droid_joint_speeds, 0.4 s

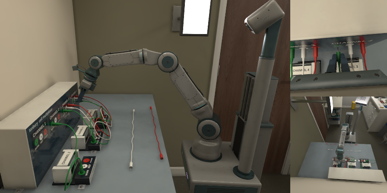R joints 15 31 14 68 -3 54 -10, 735 -61 164, 46 4 -89, 10 -100 0, 11. Torso joints 368. Base. Camera 344 945 530, 4 -95 -32, -100 -5 2

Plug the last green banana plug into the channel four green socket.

[-0.05, 0.08, -0.03, -0.14, -0.04, 0.06, 0.04, 1.00, 0.000, 0.000, 0.000, 0.000]
